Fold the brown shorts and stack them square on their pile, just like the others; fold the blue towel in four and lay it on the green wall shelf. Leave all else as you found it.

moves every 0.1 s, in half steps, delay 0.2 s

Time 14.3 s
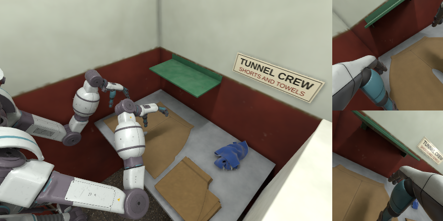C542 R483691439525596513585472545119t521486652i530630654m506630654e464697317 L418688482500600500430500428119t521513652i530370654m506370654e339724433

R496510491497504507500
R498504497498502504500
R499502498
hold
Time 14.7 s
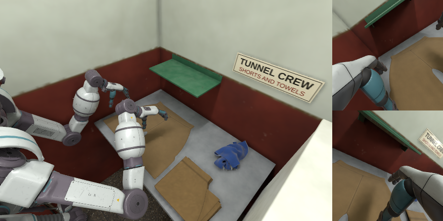C542 R482694436519598509588479542119t521486652i530630654m506630654e463699317 L418688482500600500430500428119t521513652i530370654m506370654e339724433

hold
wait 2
B500498502
B500494505
B500488509
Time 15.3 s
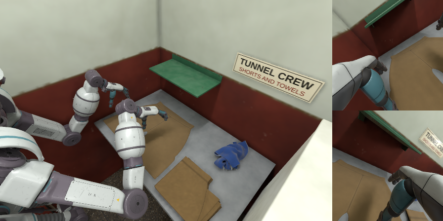C542 R482694436519598509588479542119t521486652i530630654m506630654e463699317 L418688482500600500430500428119t521513652i530370654m506370654e339724433

B500483513
B500479517
R502500499 B500476520
B500472523
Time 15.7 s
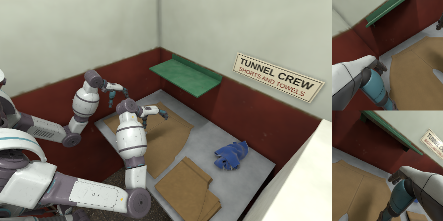C542 R482694437518598509587479545119t521486652i530630654m506630654e466699318 L417688481500600500432500426119t521513652i530370654m506370654e340724430

B500469526
B500466528
B500464530
B500462531
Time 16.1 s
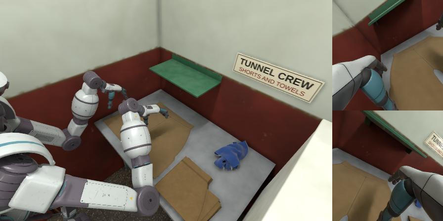C542 R484693440518598511584479551119t521486652i530630654m506630654e475699320 L415688479500600500438500422119t521513652i530370654m506370654e342724424

B500461532
B500461532
B500461532
B500462531
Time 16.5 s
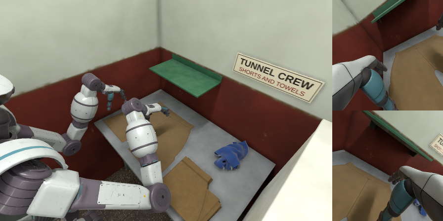C542 R485693442517598512579479557119t521486652i530630654m506630654e488699323 L414688476500600500444500417119t521513652i530370654m506370654e345724414

B500463530
B500465529
B500468527
B500471524
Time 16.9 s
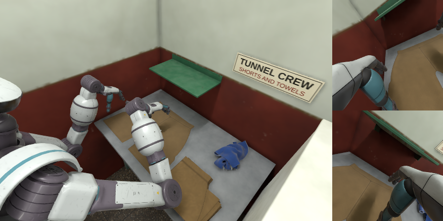C542 R487694446516598514574479564119t521486652i530630654m506630654e500699327 L413688473500600500452500412119t521513652i530370654m506370654e350724405

B500474521
B500478518
B500482515
B500487511
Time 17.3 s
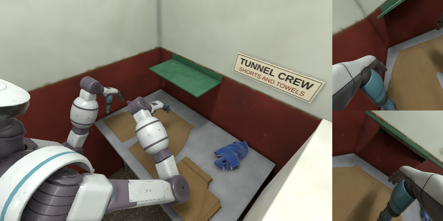C542 R488694449514598515569479570119t521486652i530630654m506630654e509699331 L412688470500600500459500409119t521513652i530370654m506370654e354724398

B500492507
hold
hold
hold
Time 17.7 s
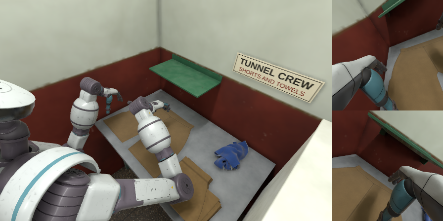C542 R488694450514598515567479572119t521486652i530630654m506630654e514699333 L411688469500600500462500408119t521513652i530370654m506370654e356724395

hold
hold
R494510523498502501500t500501500i500499500m500499500 L495506503t500499500i500501500m500501500e483502504
R487520548498504501500t500504501i500496501m500495500 L487512509500502500500t500496501i500504501m500505500e464502508
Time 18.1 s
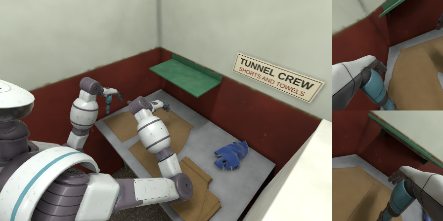C542 R487694450514598515567479572119t521486652i530630654m506630654e514699333 L411688470500600500461500408119t521513652i530370654m506370654e356724395

R481528567497506502500t500508501i500492501m500492500 L479520515500504500500t500492501i500508501m500508500e446502513
R481530577498506504500t500510501i500490501m500489500 L476522514t500490501i500510501m500510500e435500516
R481532581498506504500t500511500i500490500m500489500 L478524513499504498500t500489500i500511500m500511500e427500514
R481534584500506503500t500511500i500490500m500489500 L478524513499504498500t500489500i500510500m500511500e424496514
